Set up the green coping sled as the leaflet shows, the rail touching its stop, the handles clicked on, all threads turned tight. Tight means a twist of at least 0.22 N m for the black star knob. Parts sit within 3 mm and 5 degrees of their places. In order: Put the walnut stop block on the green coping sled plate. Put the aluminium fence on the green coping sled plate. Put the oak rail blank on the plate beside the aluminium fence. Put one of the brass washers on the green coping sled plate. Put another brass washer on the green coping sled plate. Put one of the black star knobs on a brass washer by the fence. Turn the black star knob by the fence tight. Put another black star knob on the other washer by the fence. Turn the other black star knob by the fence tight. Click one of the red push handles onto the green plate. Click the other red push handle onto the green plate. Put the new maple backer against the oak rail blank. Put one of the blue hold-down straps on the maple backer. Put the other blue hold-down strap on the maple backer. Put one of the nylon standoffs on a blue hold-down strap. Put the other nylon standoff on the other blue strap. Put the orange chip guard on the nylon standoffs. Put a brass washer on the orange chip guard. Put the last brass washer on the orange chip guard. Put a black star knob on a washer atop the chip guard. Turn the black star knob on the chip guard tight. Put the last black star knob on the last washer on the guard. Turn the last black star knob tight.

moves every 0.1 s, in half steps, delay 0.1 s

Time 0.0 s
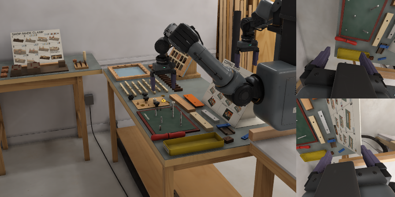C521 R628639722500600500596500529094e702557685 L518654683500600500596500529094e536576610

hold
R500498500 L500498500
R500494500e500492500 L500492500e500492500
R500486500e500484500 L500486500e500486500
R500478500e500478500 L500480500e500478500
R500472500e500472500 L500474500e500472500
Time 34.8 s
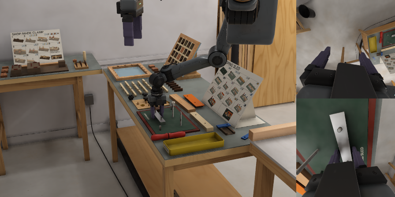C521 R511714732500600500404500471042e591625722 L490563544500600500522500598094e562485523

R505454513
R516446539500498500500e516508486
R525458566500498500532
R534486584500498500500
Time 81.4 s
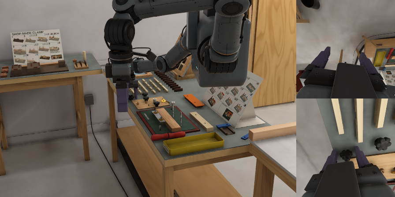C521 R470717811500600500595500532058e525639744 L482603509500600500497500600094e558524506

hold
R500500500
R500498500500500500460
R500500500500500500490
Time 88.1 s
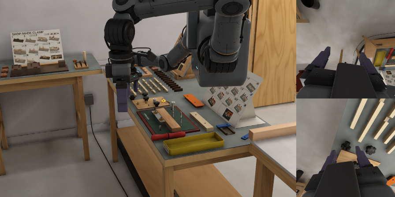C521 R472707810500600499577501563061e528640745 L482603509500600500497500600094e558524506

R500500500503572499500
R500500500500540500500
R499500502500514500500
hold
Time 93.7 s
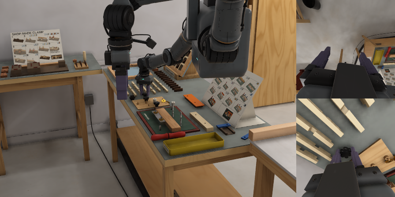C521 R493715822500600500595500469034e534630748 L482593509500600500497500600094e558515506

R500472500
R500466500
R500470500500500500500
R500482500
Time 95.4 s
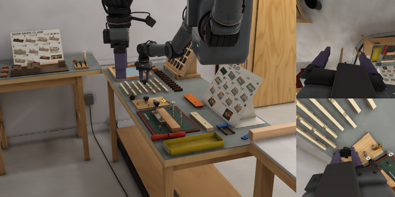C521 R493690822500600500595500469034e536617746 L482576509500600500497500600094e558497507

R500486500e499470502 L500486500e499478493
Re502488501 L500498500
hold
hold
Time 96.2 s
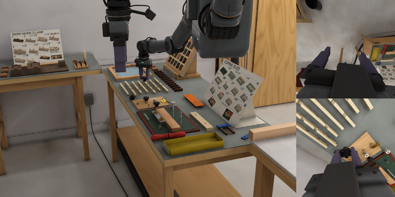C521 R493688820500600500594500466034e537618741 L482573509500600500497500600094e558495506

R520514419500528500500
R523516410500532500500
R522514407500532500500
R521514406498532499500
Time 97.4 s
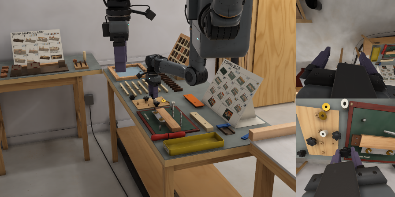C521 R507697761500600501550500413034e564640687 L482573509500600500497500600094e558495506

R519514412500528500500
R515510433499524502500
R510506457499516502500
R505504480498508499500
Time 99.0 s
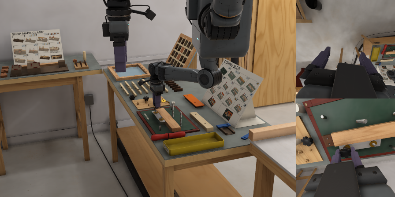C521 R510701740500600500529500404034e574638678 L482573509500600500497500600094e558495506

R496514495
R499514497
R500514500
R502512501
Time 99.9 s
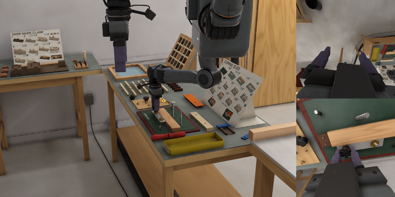C521 R509705739500600500524500403034e573638677 L482573509500600500497500600094e558495506

R502504501502608501500
R503504499502610501500e495500502
R503504499502610501500
R502504501502610501500
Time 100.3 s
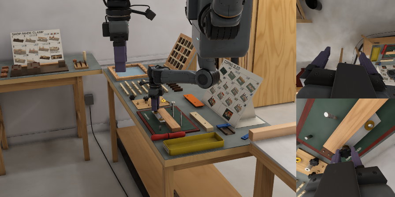C521 R509705739500600500446500416034e571639678 L482573509500600500497500600094e558495506

R502504501502608501500e464504512
R502504501502600501513e448504512
R503504499500564500500
R503504499500526500500
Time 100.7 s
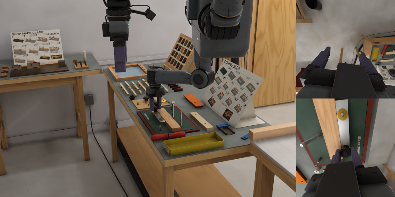C521 R509705739500600500403500475034e564640682 L482573509500600500497500600094e558495506

hold
hold
R497498501
hold
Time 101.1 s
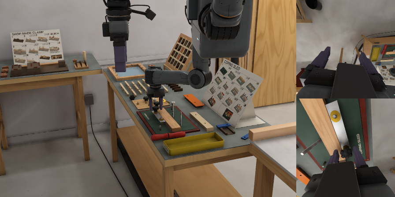C521 R509706739500600500402500481047e563640681 L482573509500600500497500600094e558495506

hold
hold
R500500500500456500500
R500500500500410500500
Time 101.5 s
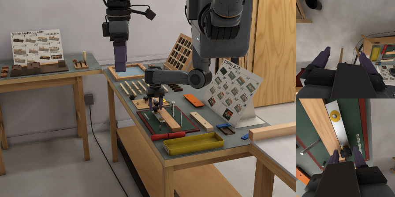C521 R509705739500600500405500467047e564640681 L482573509500600500497500600094e558495506

R503500499500396500500
R500500500500396500500
R500500500500396500500
R500500500500396500500
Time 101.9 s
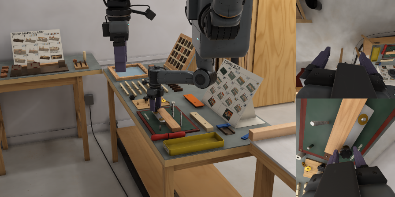C521 R509706739501600500458500409047e569639680 L482573509500600500497500600094e558495506

R500500500500398500500
R500500500499398502500
R500498500499396502500
R498500499500396500500
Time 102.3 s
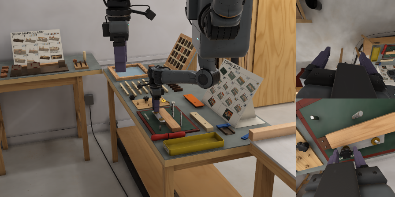C521 R509705739500600500537500407047e572638678 L482573509500600500497500600094e558495506

R500500500500398500500
R502500501500398500500
R500500500500396500500
R500500500500396500500
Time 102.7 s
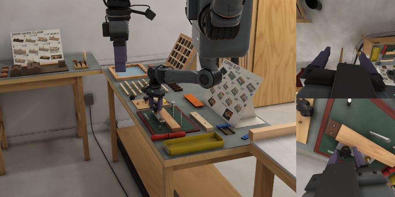C521 R509706739500600501592500462047e574638677 L482573509500600500497500600094e558495506

R499500502500396500500
R500500500498396499500
R500500500498398499500
R500500500500398500500
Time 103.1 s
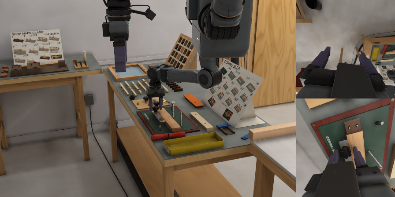C521 R509706739500600500592500540047e573638678 L482573509500600500497500600094e558495506

R500500500500396500500
R500500500498396499500e488504518
R499500502498396499500
R499500502500396500500
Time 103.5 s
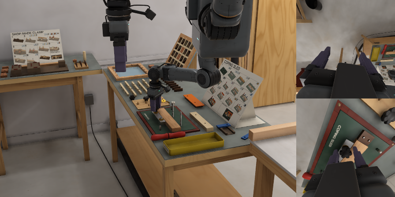C521 R509705739500600500534500594047e572639681 L482573509500600500497500600094e558494506

R501500498500398500500
R501500498498398499500
R499500502498398499500
R499500502500408500460
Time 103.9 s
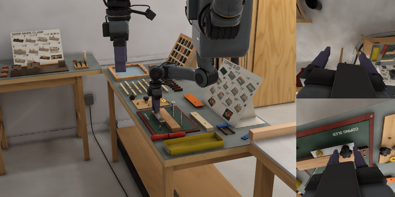C521 R509706739500600500456500590047e570639686 L482573509500600500497500600094e558495506

R500500500500442500460e498500512
R501502498498478499460
hold
R500500500501500498462
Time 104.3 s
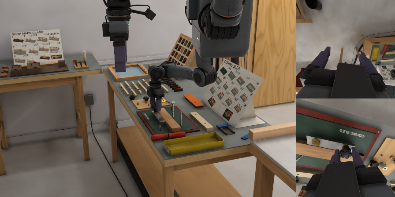C521 R509706739500600500434500575034e569639688 L482573509500600500497500600094e558494506

hold
hold
hold
hold
R500500500500546500500
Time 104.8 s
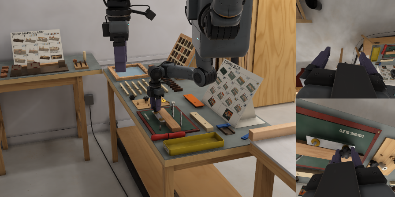C521 R509706739500600500434500575034e569639688 L482573509500600500497500600094e558495506

R500500500502590501500
R500500500502604501500
R500500500502606501500
R500500500502606501500
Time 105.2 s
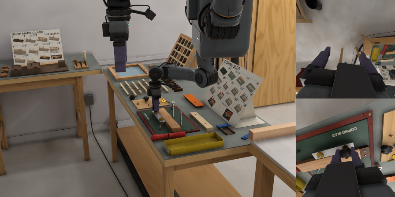C521 R509706739500600500502500600034e571639682 L482573509500600500497500600094e558495506

R500498500502606501500
R500498500502606501500
R502498501502606501500
R502498501502606501500
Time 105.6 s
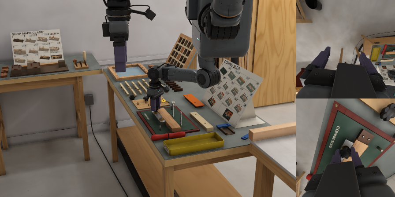C521 R509706739500600500573500568034e573638678 L482573509500600500497500600094e558495506

R502498501502606501500
R502498501502606501500
R502498501500606500500
R502498501500606500500
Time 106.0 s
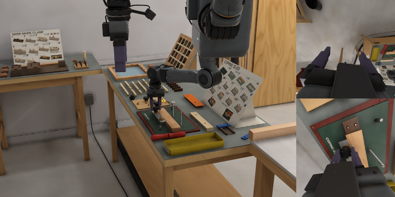C521 R509706739500600500600500494034e573638677 L482573509500600500497500600094e558495506

R502498501502606501500
R502498501502606501500
R502498501502606501500
R502498501502606501500
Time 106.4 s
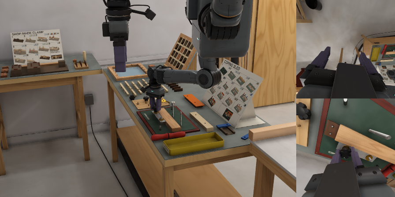C521 R509706739500600500564500423034e572638677 L482573509500600500497500600094e558495506

R502498501502604501500
R502498501502604501500
R502498501502604501500e493502505
R502498501502604501500
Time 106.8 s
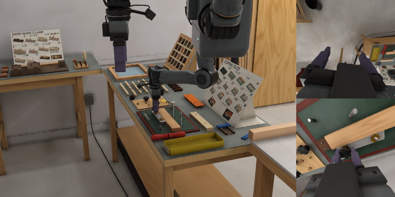C521 R509706739500600500489500401034e569639678 L482573509500600500497500600094e558495506

R502498501502606501500
R502498501500604500500
R502498501500604500500
R502498501500604500500
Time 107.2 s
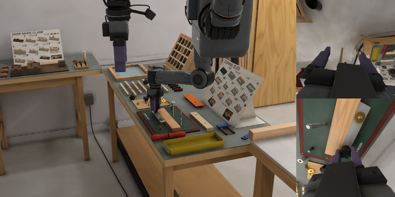C521 R509706739500600500420500440034e564639680 L482573509500600500497500600094e558495506

R502498501500604500500e476500507
R502498501501602498500e484500505
R502498501500594500513e488500505
R502498501500558500500
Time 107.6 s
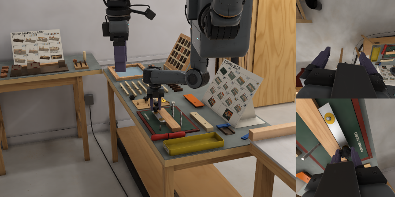C521 R509706739500600500401500513034e558639679 L482573509500600500497500600094e558495506

R502498501501522498500
hold
hold
hold
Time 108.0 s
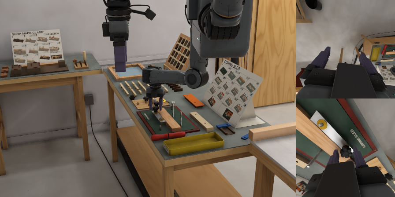C521 R509706739500600500403500523047e558639681 L482573509500600500497500600094e558495506

hold
hold
hold
R500500500500456500500
R500500500500410500500
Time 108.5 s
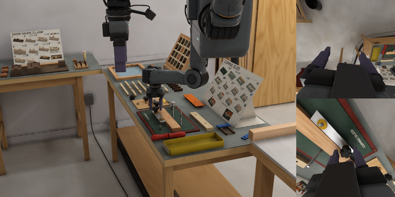C521 R509706739500600500400500509047e560640681 L482573509500600500497500600094e558495506

R503500499500396500500
R498498499500396500500
R498498499500396500500
R500498500500396500500
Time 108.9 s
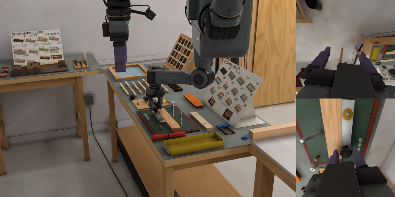C521 R509706739501600501425501434047e567639681 L482573509500600500497500600094e558495506

R500500500499396502500
R500500500499398502500
R500500500500398500500
R502500501500396500500
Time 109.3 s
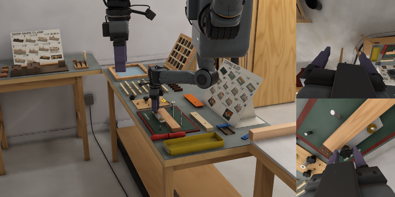C521 R509706739500600500495500400047e571639678 L482573509500600500497500600094e558495506

R500500500500396500500
R498500499500396500500
R500500500500396500500
R500500500500398500500
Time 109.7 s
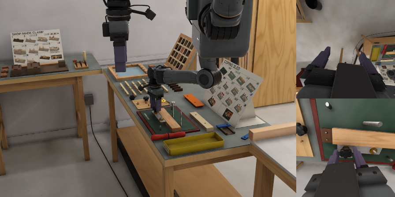C521 R509706739500600501569500428047e573638677 L482573509500600500497500600094e558495506

R500500500498398499500
R499500502498396499500
R499500502500396500500
R500500500500398500500
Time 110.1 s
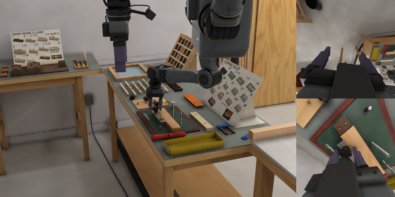C521 R509706739500600501600500500047e574638677 L482573509500600500497500600094e558495506

R500500500500396500500
R500498500498396499500
R500500500498396499500
R500500500500398500500
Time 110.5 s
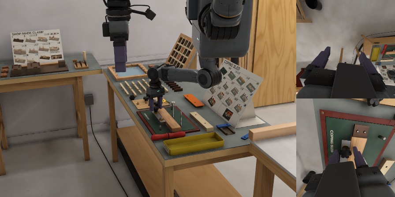C521 R509706739500600500569500572047e573638679 L482573509500600500497500600094e558495506

R500500500500398500500e489504519
R500500500498396499500
R499500502498398499500
R501500498498408499460
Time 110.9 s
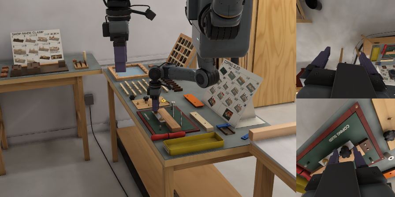C521 R509706739500600500497500600047e571639683 L482573509500600500497500600094e558495506

R500500500500442500460
R497500501500480500460
R500500500500496500460
R500500500500500500466
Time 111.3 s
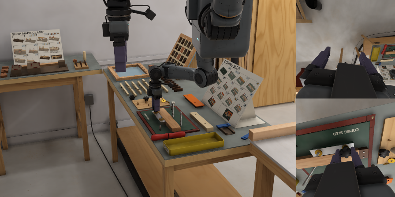C521 R509706739500600501470500595034e570639685 L482573509500600500497500600094e558495506

hold
hold
hold
hold
R500500500500546500500
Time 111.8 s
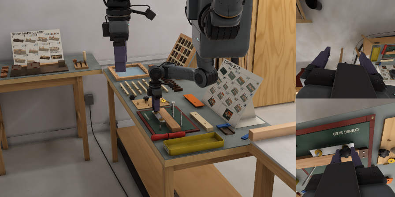C521 R509706739500600500470500596033e570639685 L482573509500600500497500600094e558495506

R500500500500592500500
R500500500499604502500
R500500500499606502500
R500500500500606500500
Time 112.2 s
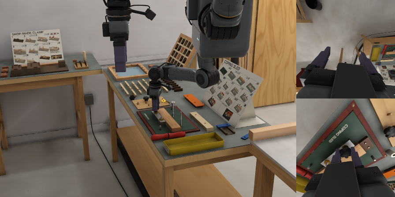C521 R509706739500600500544500590033e572639680 L482573509500600500497500600094e558495506

R500500500500606500500
R499500502501606503500
R499500502502604501500
R501500503502604501500
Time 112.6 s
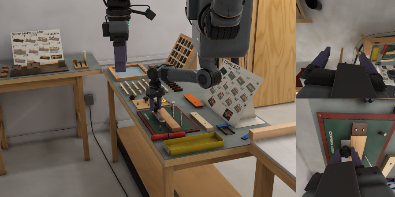C521 R509706739501600500595499530033e573638678 L482573509500600500497500600094e558495506

R501500503501606503500
R501500503502606501500
R501500503502604501500
R502500501502604501500
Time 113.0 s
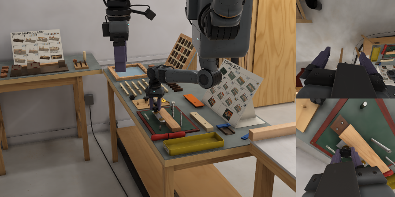C521 R509706739501600500587499451033e573638677 L482573509500600500497500600094e558495506

R502500501502606501500
R502500501502606501500
R502500501502604501500
R502498501502604501500
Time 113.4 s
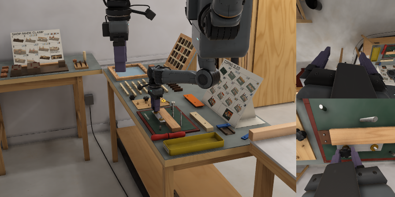C521 R509706739500600499524499403033e571639678 L482573509500600500497500600094e558495506

R502498501502606501500e495500502
R502498501503606499500
R503498499503606499500
R503498499503606499500
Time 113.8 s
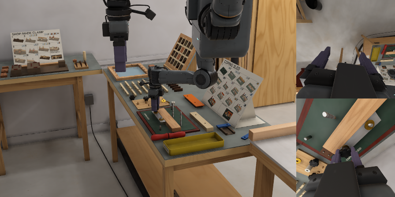C521 R509706739500600500445500416033e568639679 L482573509500600500497500600094e558495506

R503498499501604498500
R502498501500604500500
R502498501500604500500
R502498501500604500500e468500505
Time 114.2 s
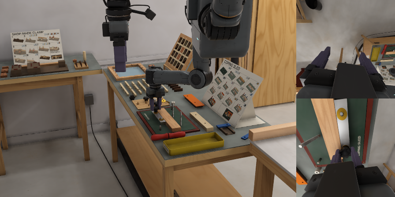C521 R509706739500600500402500482033e561640680 L482573509500600500497500600094e558495506

R502498501500596500514e477498501
R500498500500558500500
R500498500500522500500
hold
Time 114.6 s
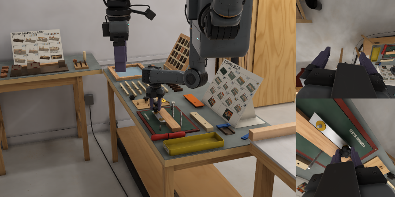C521 R509706739500600500404500529043e557639680 L482573509500600500497500600094e558494506

hold
hold
hold
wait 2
R500500500500456500500
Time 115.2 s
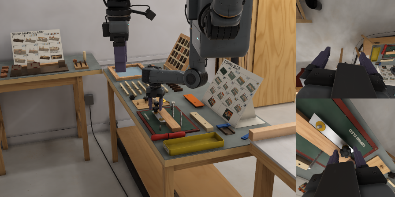C521 R509706739500600500404500529047e557639680 L482573509500600500497500600094e558495506

R500500500500410500500
R503500499500396500500
R500500500500396500500
R498500499500396500500
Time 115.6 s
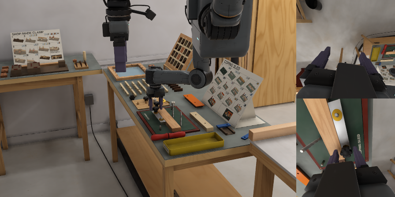C521 R509706739501600500410500457047e565639681 L482573509500600500497500600094e558495506

R500498500500396500500
R500498500500398500500
R500500500499398502500
R500500500499398502500
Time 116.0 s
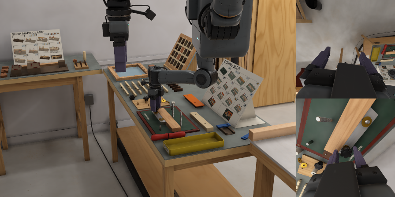C521 R509706739500600500469500405047e570639679 L482573509500600500497500600094e558495506

R500500500500396500500
R500500500500396500500
R500500500500398500500
R500500500500398500500
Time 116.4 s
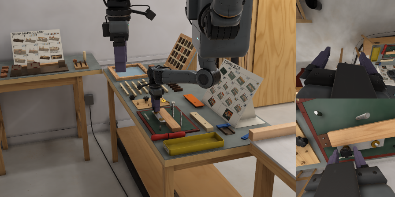C521 R509706739501600500547500412047e573638678 L482573509500600500497500600094e558495506

R500500500500396500500
R500500500499396502500
R500500500498396499500
R497500501500396500500
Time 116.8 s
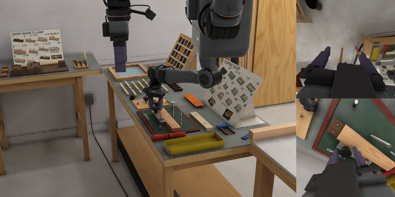C521 R509706739500600500596500473047e574638677 L482573509500600500497500600094e558495506

R501500503500396500500
R501500498498398499500
R500500500498398499500
R499500502500396500500
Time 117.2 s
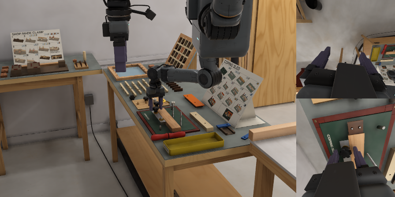C521 R509706739500600500586500550047e573638678 L482573509500600500497500600094e558495506

R500500500500396500500
R500500500500398500500
R498500499498398499500e486504522
R500500500498398499500
